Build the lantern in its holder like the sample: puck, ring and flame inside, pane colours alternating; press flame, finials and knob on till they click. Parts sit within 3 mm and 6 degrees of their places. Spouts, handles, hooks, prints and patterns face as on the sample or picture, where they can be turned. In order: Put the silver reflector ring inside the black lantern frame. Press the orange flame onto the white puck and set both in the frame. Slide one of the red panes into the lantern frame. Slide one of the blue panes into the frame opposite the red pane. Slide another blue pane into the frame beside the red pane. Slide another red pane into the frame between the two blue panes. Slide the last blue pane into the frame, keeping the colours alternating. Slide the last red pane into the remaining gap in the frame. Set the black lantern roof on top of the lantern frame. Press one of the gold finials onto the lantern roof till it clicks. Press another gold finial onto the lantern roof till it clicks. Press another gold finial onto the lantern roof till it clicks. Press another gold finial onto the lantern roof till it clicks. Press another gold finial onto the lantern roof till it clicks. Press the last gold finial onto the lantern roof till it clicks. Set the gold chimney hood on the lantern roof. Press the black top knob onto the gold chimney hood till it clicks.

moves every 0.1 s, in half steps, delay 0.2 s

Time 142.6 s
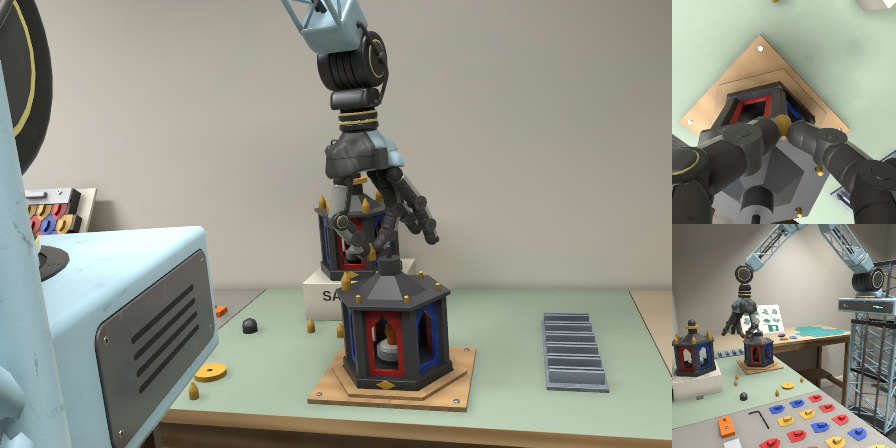C511 R506558495502600501589498546005t500484676i530607671m500512678r470595676e463412418

hold
hold
R500500500500498500500
hold
hold
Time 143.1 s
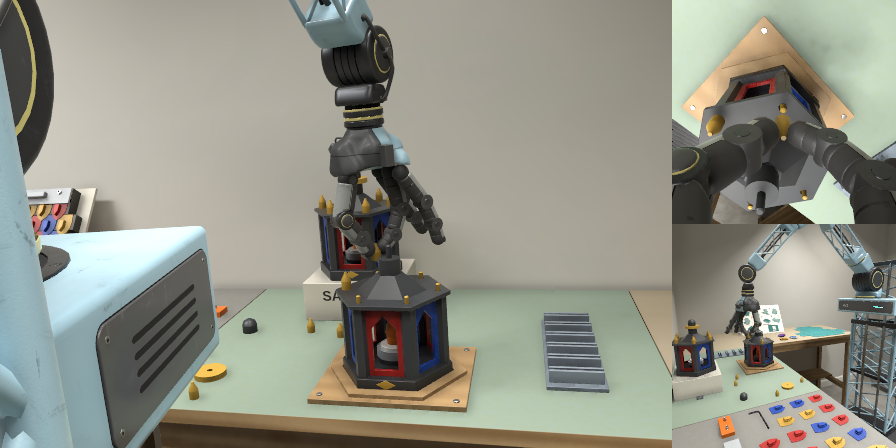C511 R508558491502600500589498546005t500484676i530608671m500512678r470595676e464410417

hold
R499506502
R499514502501502498500
R499522502503502497500
R500522500
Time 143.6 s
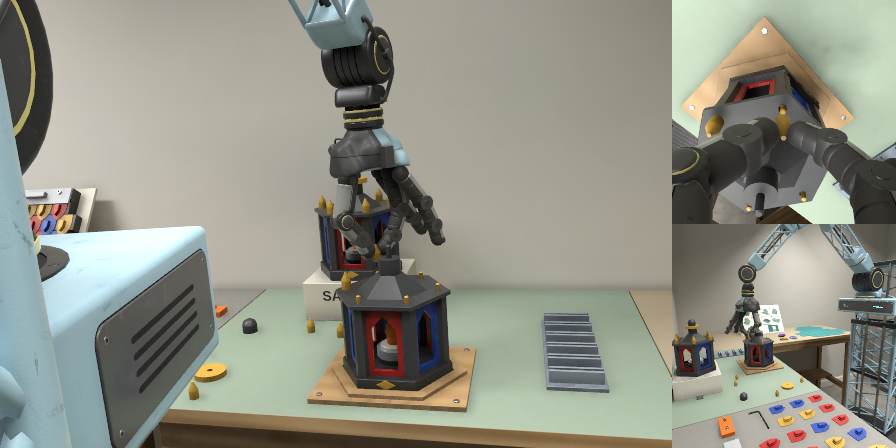C511 R507559491502600500588498547005t500484676i530608671m500512678r470595676e464411417

R500520500
R500518500
hold
hold
hold
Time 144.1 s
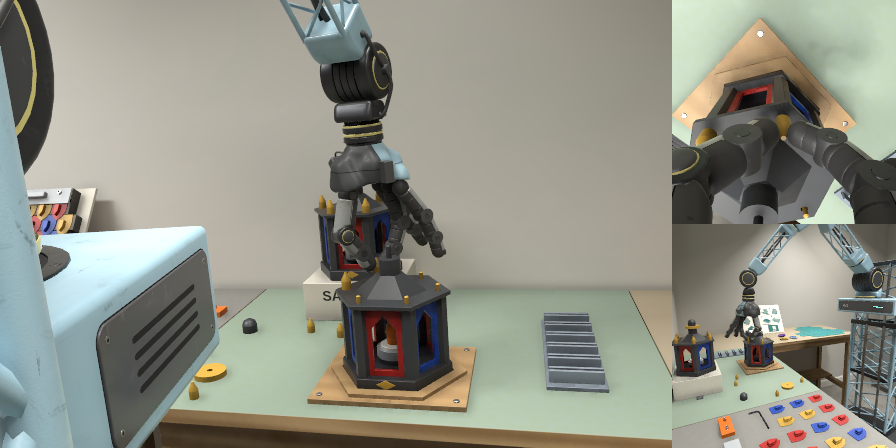C511 R507564491503600501589497546005t500484676i530608671m500512678r470595676e464413419

hold
hold
R500506500t500515494i500502499m500478490r500503498
R500512500t500522489m500468482
R500520500t500523488i500501499m500466481r500501499
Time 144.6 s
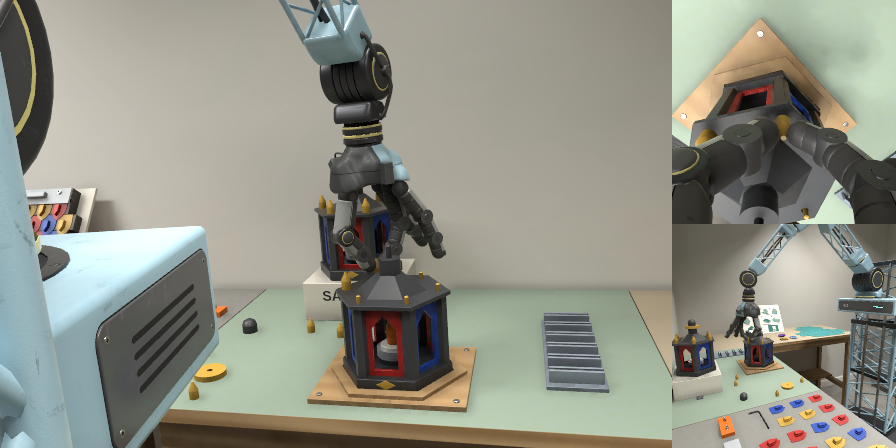C511 R507564491503600502589496546005t500484676i530608671m500512678r470595676e464413419

R502524501
R502530501t500522489i500501499r500498501
R500534500
R500532500
R500530500
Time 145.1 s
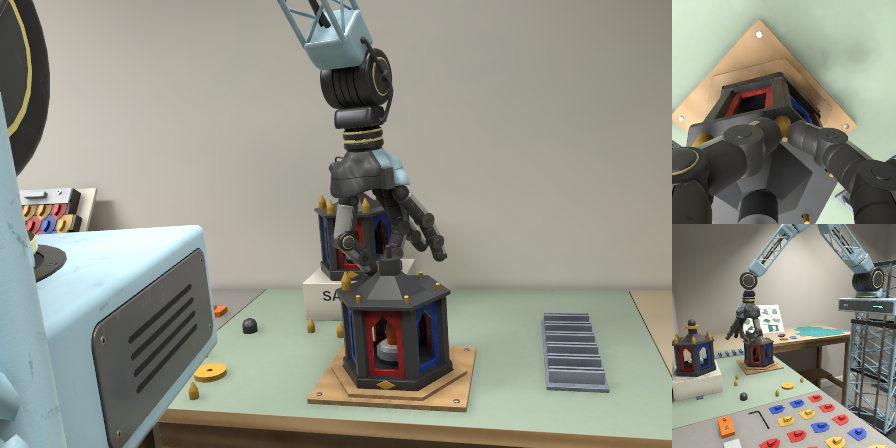C511 R508566491503600502589496546003t500486675i530604673m500512677r470596675e465414420

R500522500
R500514500
R500506500
R500498500
R500498500
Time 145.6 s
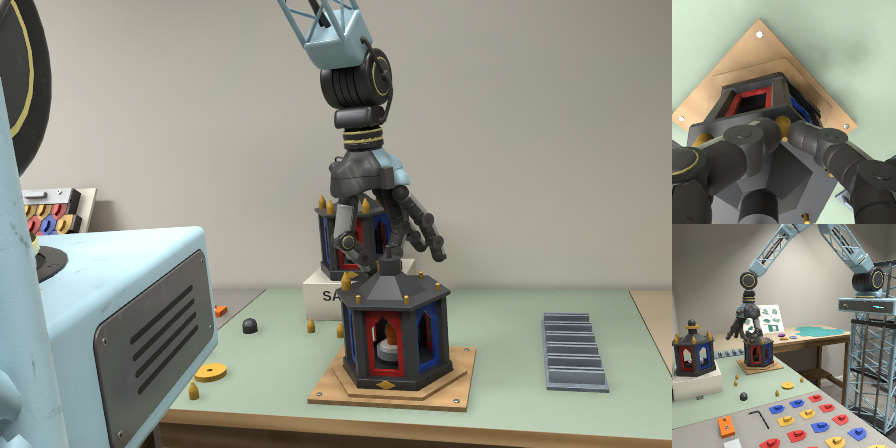C511 R508565491503600502589496546003t500486674i530603673m500512677r470595676e465414420

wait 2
Rt500518493i500504497m500473487r500498501
R500498500t500513495m500480491
R500496500t500510497m500485494
R500494500t500508497m500488495
R500492500t500506498m500490497
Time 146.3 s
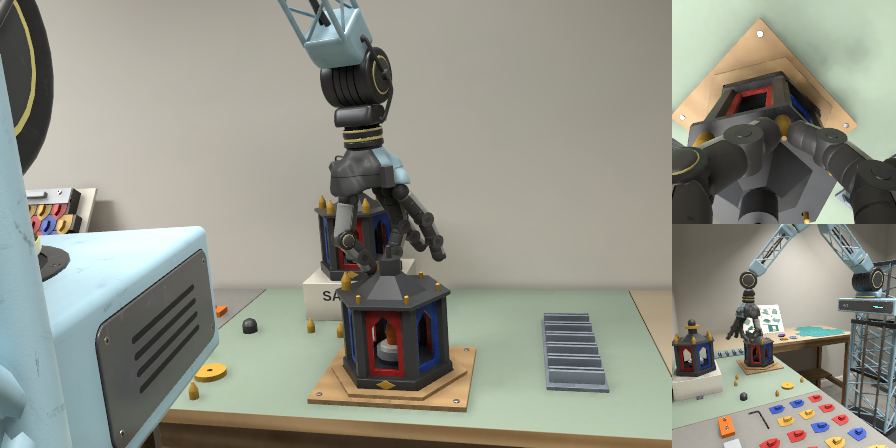C511 R507565491503600502589496546004t500485675i530602674m500512678r470594676e464414419

R500490500t500505498i500507496m500492497r500501499
Ri500508495m500493497r500504498
R500496500t500503499i500509494m500495498r500508497
Ri500508494m500497499r500509496
Ri500508494r500509495
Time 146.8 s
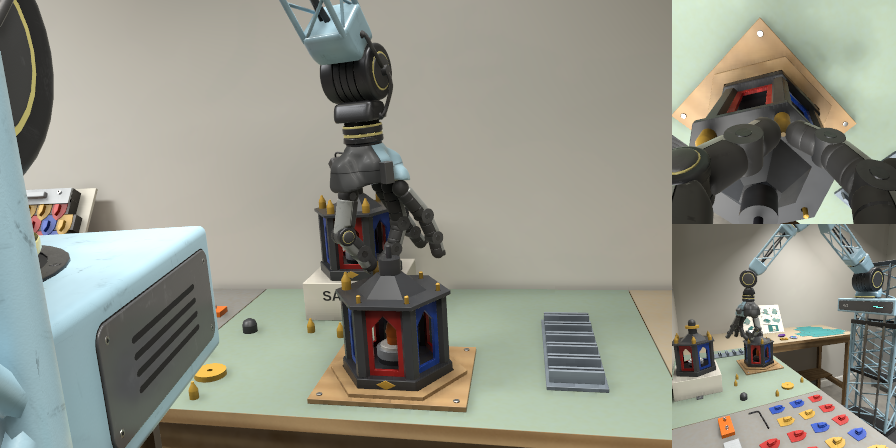C511 R508564491503600502589496546002t500485676i530605672m500511678r470595676e464413419

Rt500502499i500508494m500498499r500508495
R500494500t500501499i500504497m500499499r500502499
R500484500t500501500i500499501m500499500r500495503
R500466500t500499500m500501500
R501450498t500498500i500502499m500502500r500499501
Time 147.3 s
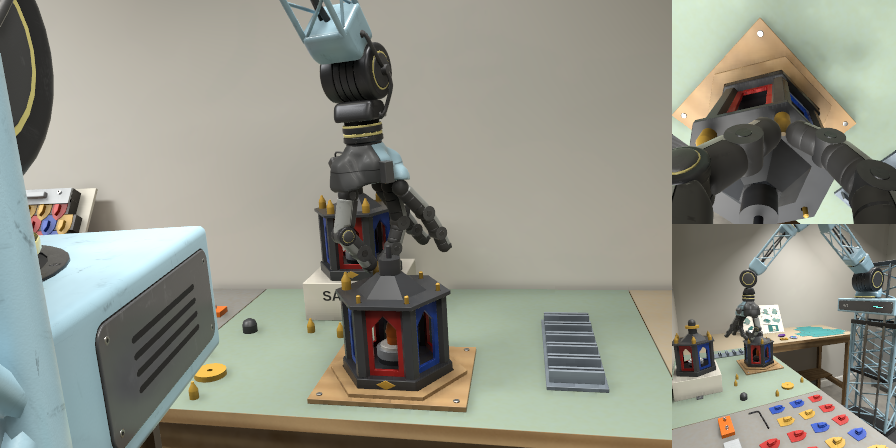C511 R508563491503600502589496546003t500485676i530609669m500512678r470607670e464413419

R481446493t500494500i500509493m500506500r500511493
R448454485500504500500t500491500i500507495m500509500r500516489
R412472474498506499500i500513490r500516489
R393490467497508501500m500505500r500512491
R387506465499508502500i500509492r500507494
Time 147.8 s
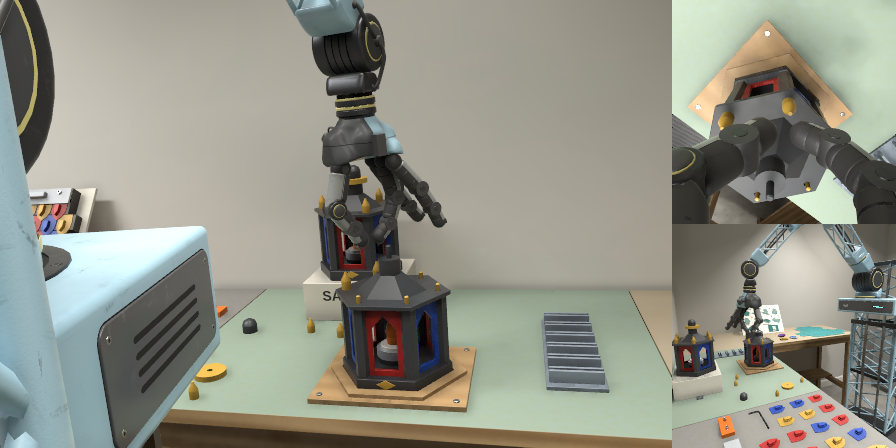C511 R504553490503600502589496545012t500481675i530611668m500516678r470611667e460406413

R387516465499508502500i500505495
R387526465499506502500i500504496r500505496
R388536467497506501500i500503497r500503497
R395548468497508501500i500503497r500503497
R398558469499508502500r500505496
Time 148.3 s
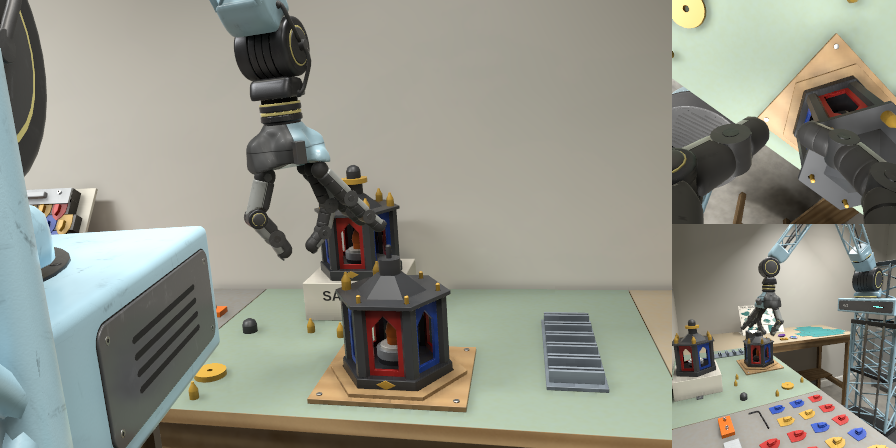C511 R476554482503600501592497539022t500476676i530620661m500521678r470620661e445399408

R400564470499506502500i500503497r500505496
R404568471499506502500i500507494
R408572472499506502500i500507494
R412576474501506503500i500508493
R432582477500504500500i500503497
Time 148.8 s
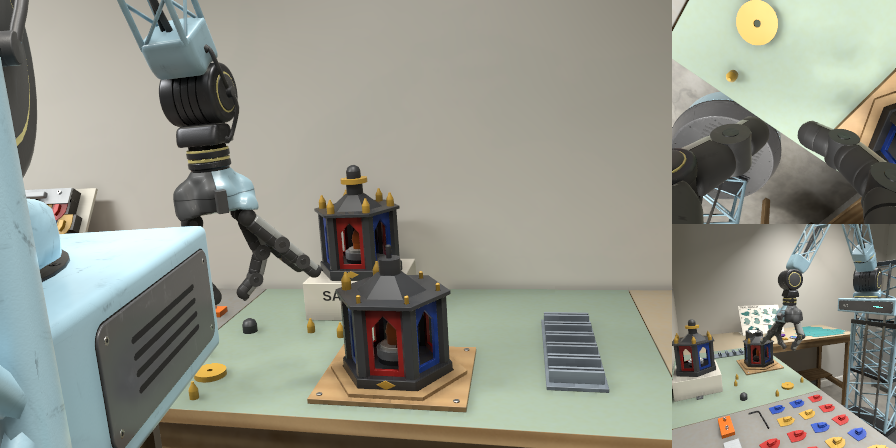C511 R450568474502600500594498533022t500476676i530618663m500521678r470624658e431403411

R460584487500502500500
R484574496
R498552499
R501528498
hold
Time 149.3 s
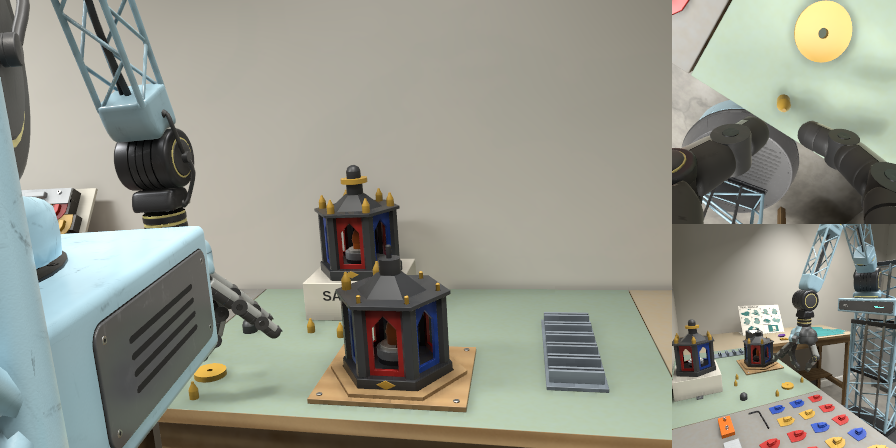C511 R436588469502600500595498530022t500476676i530625657m500521678r470625657e423415421

R500502500
hold
hold
R502506501
R502514501502502501500
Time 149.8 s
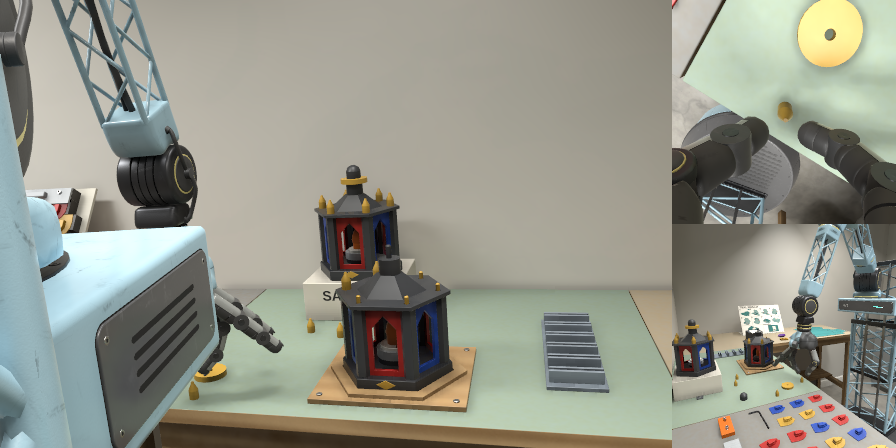C511 R436592469502600500595498530022t500476676i530625657m500521678r470625657e424417423

R504524501
R502528501t500501500m500499500
R502526501t500504500m500496500
R500518500
R500508500t500504500m500496500
